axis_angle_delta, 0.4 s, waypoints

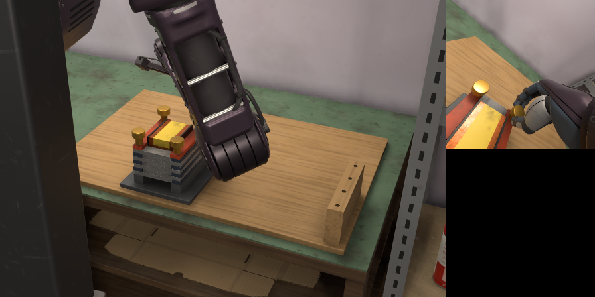R 435 -125 132, 1 1 -100, 96 -27 1, 16, tips 10 23 104, 20 50 105, 7 53 105, -9 36 47, -18 35 43. Base. Camera -607 -414 700, 84 19 -51, 23 -97 1

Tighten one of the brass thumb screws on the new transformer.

position: -0.2 0.1 0.0; rotation: -0.05 0.07 -1.00 12.1; gripper: 0.1; thumb: 0.5 3.4 -1.6; index: -0.3 -1.6 -0.8; middle: -0.2 -1.8 -0.9; ring: 0.0 0.0 -0.1; little: 0.0 0.0 0.0
base: 0.0 0.0 0.0
